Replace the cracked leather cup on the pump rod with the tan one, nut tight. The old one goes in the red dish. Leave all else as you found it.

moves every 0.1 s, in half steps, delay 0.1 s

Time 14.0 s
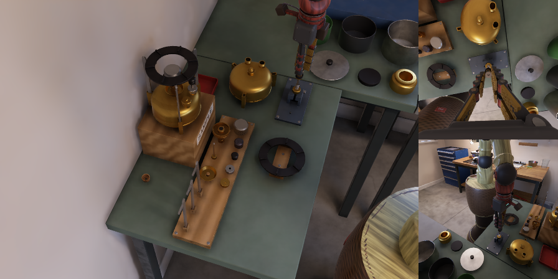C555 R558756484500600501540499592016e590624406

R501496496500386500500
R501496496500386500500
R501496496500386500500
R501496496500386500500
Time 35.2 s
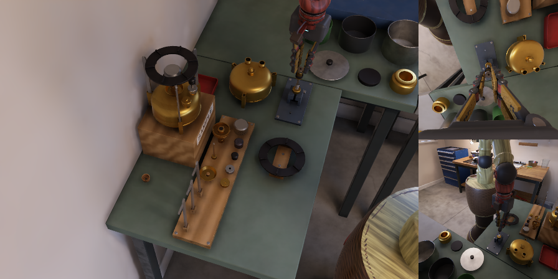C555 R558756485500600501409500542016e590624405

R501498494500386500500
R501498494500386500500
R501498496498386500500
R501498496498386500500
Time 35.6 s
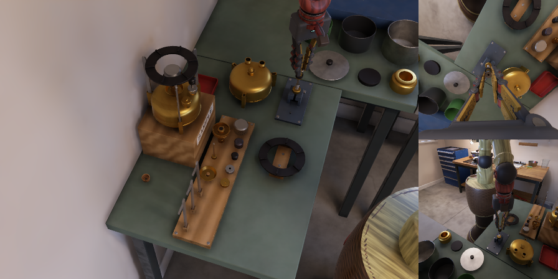C555 R558756485500600501404500471016e590624405

R501498496500388500500
R501498496500388500500
R501498496500386500500
R501498496500386500500
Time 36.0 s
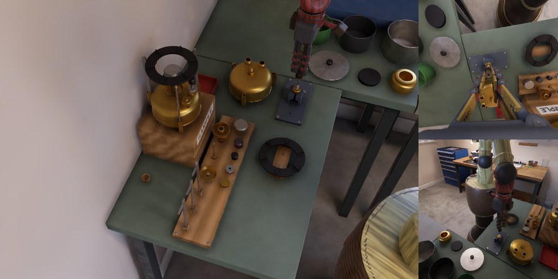C555 R558756485500600501466501406016e590625405

R501498496500386500500
R501498496500386498500
R501498496500386498500
R501498496500386500500
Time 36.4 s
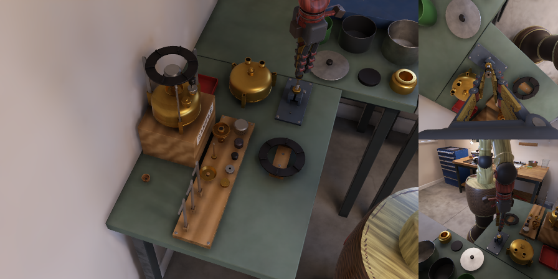C555 R558756485500600501546501411016e590625405

R501498496500386500500
R501498496500386500500
R501498496500390500500
R501498496500410500500
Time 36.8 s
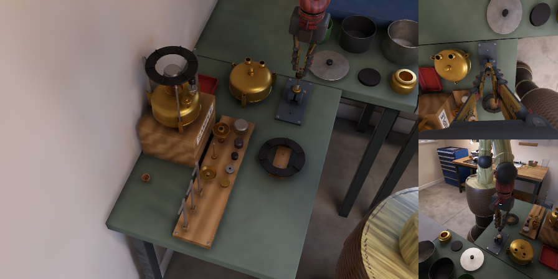C555 R558756484500600501597500474016e590624405

R501498496500434500510
R501498496500464500508
R501498496500486500500
hold
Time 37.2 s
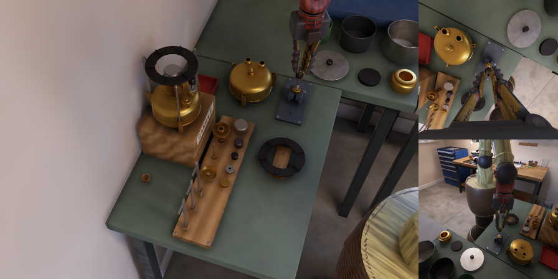C555 R558756484500600501599500514016e590624405

hold
hold
hold
hold
R500496498500524500500
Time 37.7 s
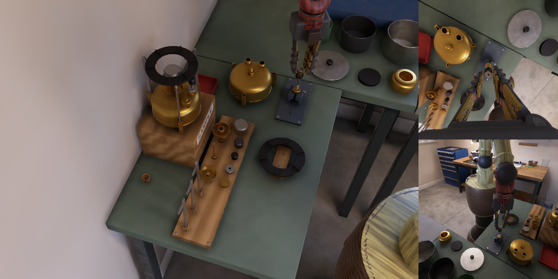C555 R558756484500600501599500515024e590625405

R500496498500550500500
R500496498500580500500
R500496498500600500500
R500496498500612500500
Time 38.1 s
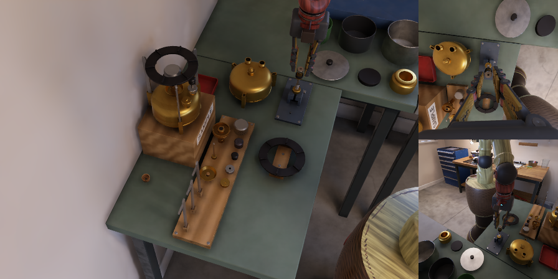C555 R558756484500600501596500472024e590625405

R502496499500614498500
R502496499500614498500
R500496498500614500500
R501496496500614500500
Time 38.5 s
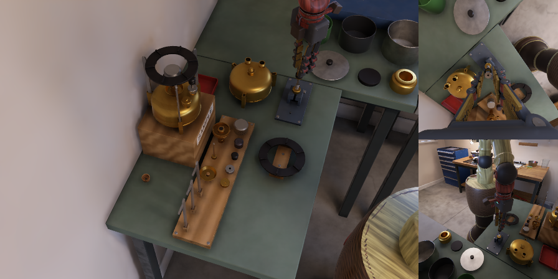C555 R558756485501600500545500411024e590625406

R501496496500614500500
R501498496502614500500
R500498498502614500500
R501496496500612500500
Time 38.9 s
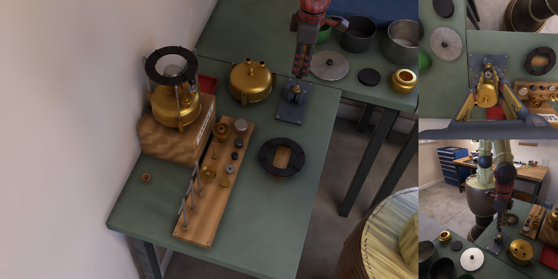C555 R558756484500600501464501407024e590625405

R500496498500612500500
R500496498500614500500
R501496496500614500500
R501496496500614500500
